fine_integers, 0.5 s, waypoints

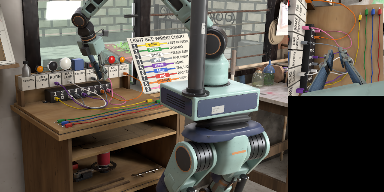R 504 226 146, 19 -37 -91, -89 -45 -1, 19. Camera -1146 883 530, 85 -45 -26, -46 -89 1
50398,22625,14645,24421,-15102,5402,1896

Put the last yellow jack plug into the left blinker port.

48999,15322,14360,18782,-20703,4065,1897
